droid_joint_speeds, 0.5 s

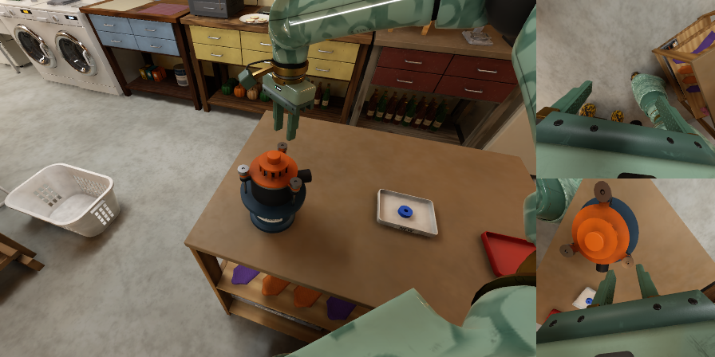R joints 123 37 -126 90 139 -87 145, 513 -238 249, 0 1 -100, 97 22 0, 36. L joints 131 71 -107 104 154 -132 81, 404 402 358, 0 0 -100, 0 -100 0, 110. Torso joints 388. Base. Head -23 48. Camera 122 -31 573, 61 -26 -74, -39 -92 0

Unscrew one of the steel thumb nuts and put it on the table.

[-0.14, -0.05, -0.05, -0.02, -0.16, 0.18, 0.12, 0.67, 0.00, 0.00, 0.00, 0.00, 0.00, 0.00, 0.00, 0.00, 0.000, 0.000, 0.000, 0.000, 0.00, 0.00]
